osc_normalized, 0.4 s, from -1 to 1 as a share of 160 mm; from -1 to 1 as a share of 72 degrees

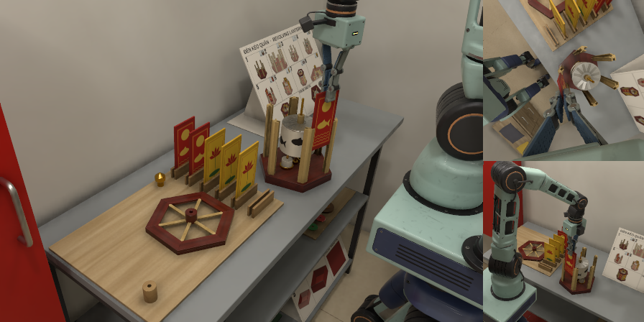R 351 -127 1089, -1 0 -100, 96 -27 -1, 4. Base. Camera -48 745 1501, 50 -67 -55, -79 -61 4

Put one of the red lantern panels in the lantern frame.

[-0.004, -0.004, -0.392, 0.000, 0.000, 0.000, 1.00, 0.000, 0.000, 0.000]
